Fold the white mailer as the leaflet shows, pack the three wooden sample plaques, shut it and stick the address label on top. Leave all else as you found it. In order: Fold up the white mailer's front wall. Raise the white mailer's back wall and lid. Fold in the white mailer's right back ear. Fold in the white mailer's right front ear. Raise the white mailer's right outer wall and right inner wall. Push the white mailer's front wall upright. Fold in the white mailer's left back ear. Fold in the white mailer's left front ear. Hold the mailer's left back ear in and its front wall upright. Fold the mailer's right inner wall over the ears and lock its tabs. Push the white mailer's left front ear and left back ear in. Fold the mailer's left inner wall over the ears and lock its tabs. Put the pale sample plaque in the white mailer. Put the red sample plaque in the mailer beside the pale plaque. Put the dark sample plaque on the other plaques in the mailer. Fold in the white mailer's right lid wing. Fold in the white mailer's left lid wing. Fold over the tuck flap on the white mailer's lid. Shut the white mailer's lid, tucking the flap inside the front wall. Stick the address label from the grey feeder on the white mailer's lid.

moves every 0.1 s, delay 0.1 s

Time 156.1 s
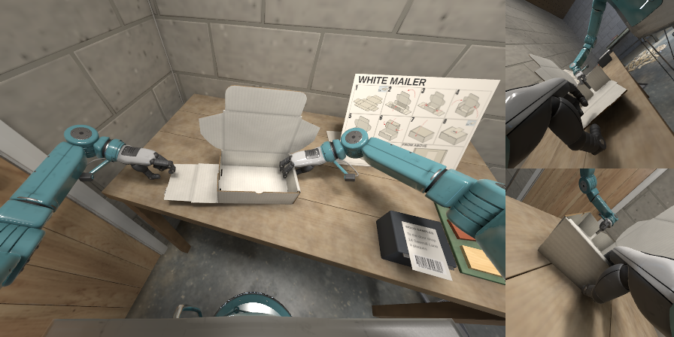C551 R532624343466594509406466497003t513541623i521558625m502559625e604570283 L433614333544590499410544501026t516482607i517425607m506457574e393579268 E500552

Ri498479491m503482490 L503504499500499497500
Rm501480489 L509512497500498493500
Ri500479490m498479487 L515514496500498492500
Ri502478489 L520510496500498495500
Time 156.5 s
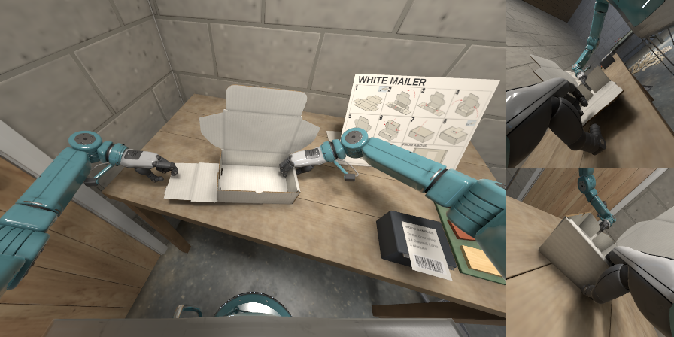C551 R532624343466594509406466497003t512541622i516558625m504558625e604570283 L437617332551586500414551499026t516482607i517425607m506457574e395583266 E500552

Ri503477489m501482490 L523504497
L524501497
Rt506532482i497481491m499480488 L518501497
Rt507532482i496483492m496478486 L509500498
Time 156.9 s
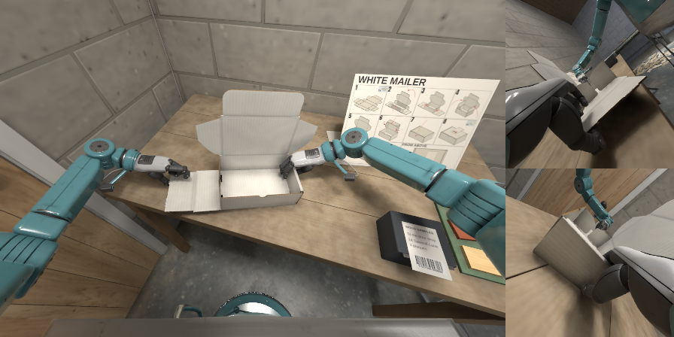C551 R532624343466594509406466497003t513541623i522557625m508559625e604570283 L446619331552586501414552498026t516482607i517425607m506457574e397586264 E500552

hold
Ri500480490m501482489 L500500500
hold
R500499500t506530485i499480492m501484491
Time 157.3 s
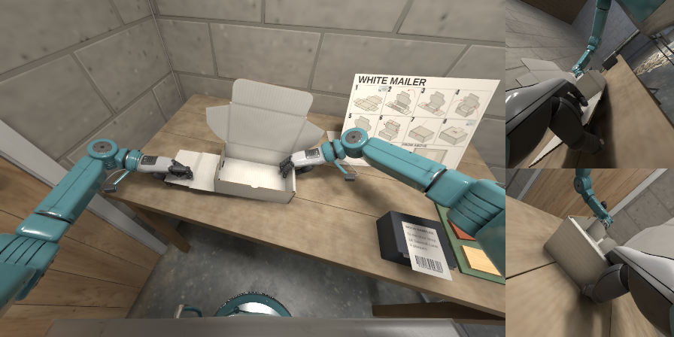C551 R532624343466594509406466497003t515541623i521559625m505558624e604570283 L446619331552586501414552498026t516482607i517425607m506457574e397586264 E500552

R500497501500501496500t505523489i499485494m500486493
R499494501499502492500t503515494i499491497m498491496
R498492501499502490500t500506498i499497499m496496498
R498492501499502490500t499500500i500500499m500500499
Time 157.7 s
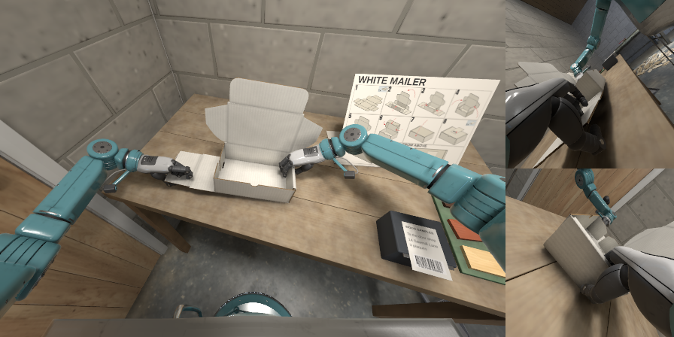C551 R532623343474596509404474499004t516540623i521559625m505558625e605568284 L446619331552585501415552498026t516482607i517425607m506457574e397586264 E500552

R499490502500502491500t500500499i500501500m500501500
R499488501500502493500
R500484499500501495500t500501499i500501500
R500480497499500496500t500499500i500503500m501503500e505484503
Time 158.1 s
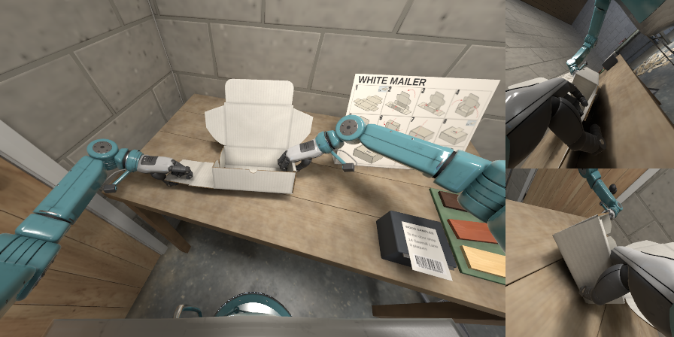C551 R532618344486599509401486502008t515537623i521560625m505559625e605562287 L446619331552585501415552498026t516482607i517425607m506457574e397586264 E500552

R501473494499500497500t500490501i500509500m500510500e508481501
R501468491500500498500t500493501i500504500m500506500e511479498
R500468489499502498500t500490501i500507500m499508500e510481497
R497472490498504498500t500496500i500502500m499502500
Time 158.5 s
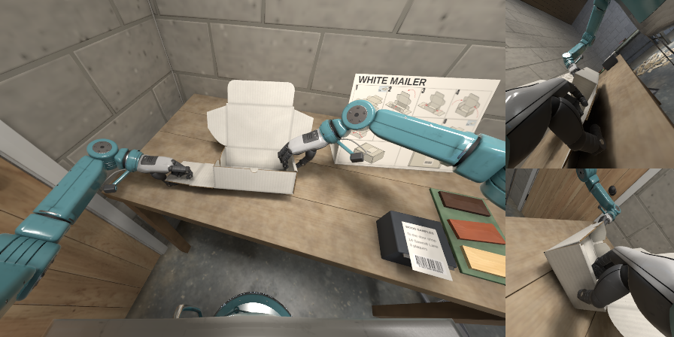C551 R533607341490599509401490502022t515530624i521567625m505567625e608554287 L446619331552585501415552498026t516482607i517425607m506457574e397586264 E500552

R493480494497509499500t500496500i500502500
R490489497496513500500t500499500i500499500m499499500
R487496499496516500500
R485499500496517500500t500501500i500498500m500498500
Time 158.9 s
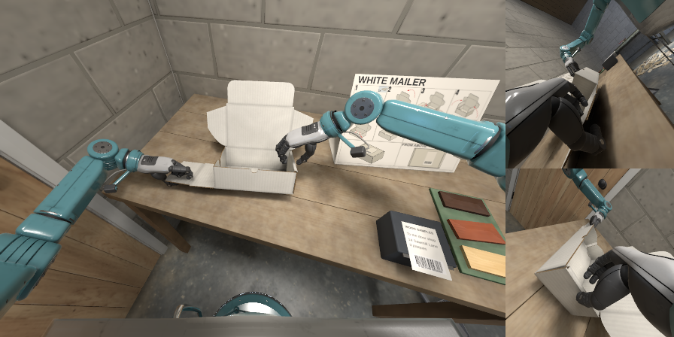C551 R530600338493600506402492517028t515525624i521569625m504569625e610549287 L446619331552585501415552498026t516482607i517425607m506457574e397586264 E500552

R484500500495517501500t501505499i500498499m500499500
R484501500495518501500t501508499i500496499m500499500
R484501500495518501500t501509498i500496499
R484500500495518501500t501506499m500499500e493493507
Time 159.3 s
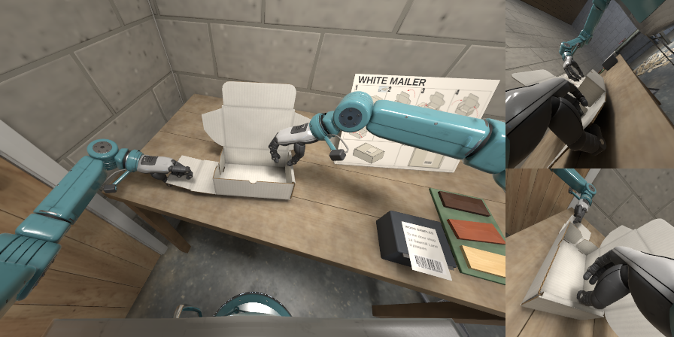C551 R523600338493600501410493542021t515530624i521565624m504567625e608547289 L446619331552585501415552498026t516482607i517425607m506457574e397586264 E500552

R485501500495518500500t500505499i500497500m500498500e491494508
R486502500496518500500t499497501i500500501m500497500
R487507500496515500500t500502500i500499500m500498500
R490515500497512501500t499496502i500501501
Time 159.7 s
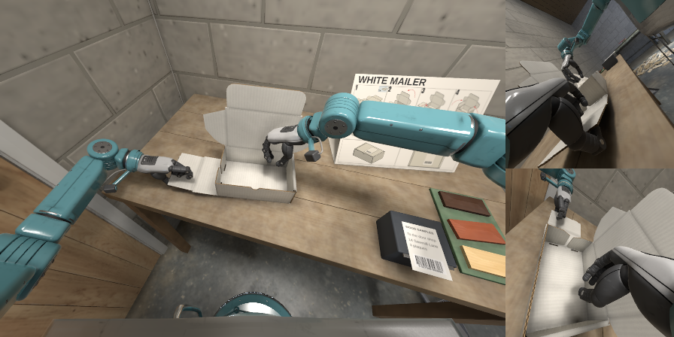C551 R517600338492600496423497564016t515533623i521563625m504565625e604546292 L446619331552585501415552498026t516482607i517425607m506457574e397586264 E500552

R493526500498508500500t500503500i500497500m500499500
R497534500499505500500t500496501i500501501
R499538500i500501500
R500537500
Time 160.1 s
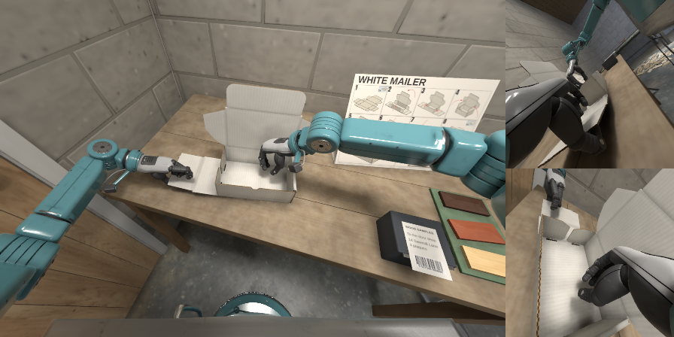C551 R514614338492599494430499572017t515531624i521563625m504564625e600554293 L446619331552586501415552498026t516482607i517425607m506457574e397586264 E500552

R500530499t500499500
R500523500e496509499
R500519500
R500517500
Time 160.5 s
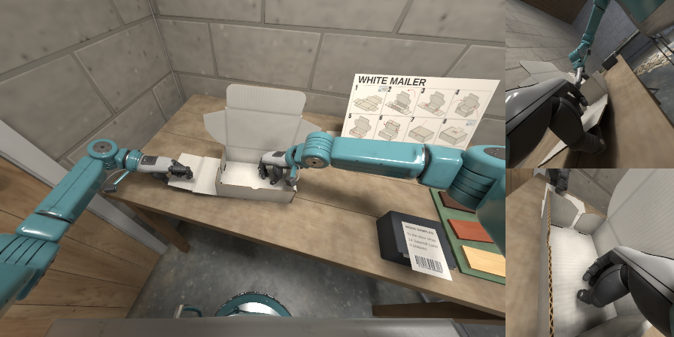C551 R514624338491599494430498572018t515530624i521564625m504563624e598559292 L446619331552586501415552498026t516482607i517425607m506457574e397586264 E500552

R501513499m500501501
hold
Rm500501501
hold
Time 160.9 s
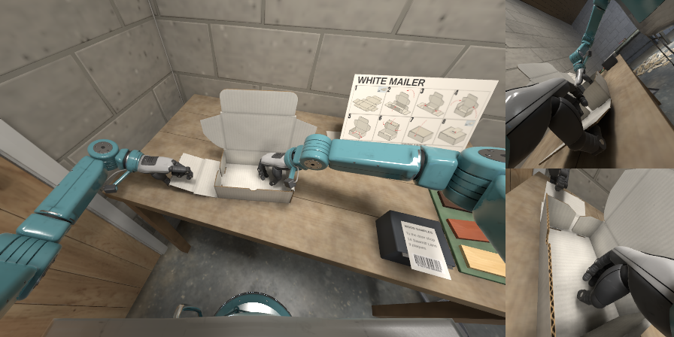C551 R514625339491599495430498572019t515529624i521564625m504563624e598559293 L446619331552585501415552498026t516482607i517425607m506457574e398586265 E500552

Rm500502502
L503494502500502504500t500499500
Rt500501501 L507484504500505510500
Rm500503502 L511477507500507515500t500499499e496482518
L514476508501506517500
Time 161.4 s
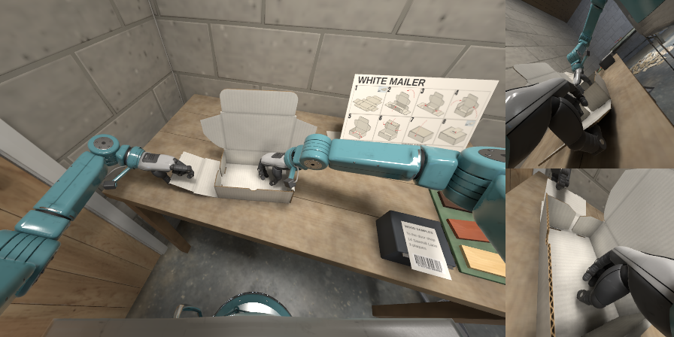C551 R514625339492600495430498572019t515529624i521564625m504562625e598559293 L448616332546589499411546501026t517482607i517425607m506457574e397585267 E500552

Rm500504502 L516478509501504518500
L519479510501502518500
L521480510501501518500t500499500
L523482510501500518500
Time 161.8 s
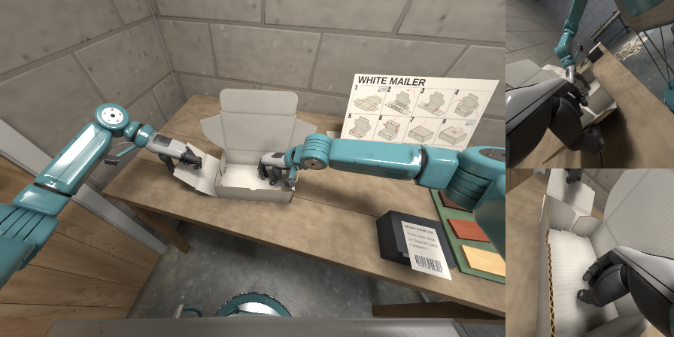C551 R514624339492600495430498572018t515530625i521564625m504563625e598559293 L454606335519598498402519507026t517481606i517425607m506457574e399575278 E500552

Rt499500500m499504502 L525483510502500518500
Rm499505502 L527485510502500518500t499500500
L531487508501500518500
L535489507501500518500
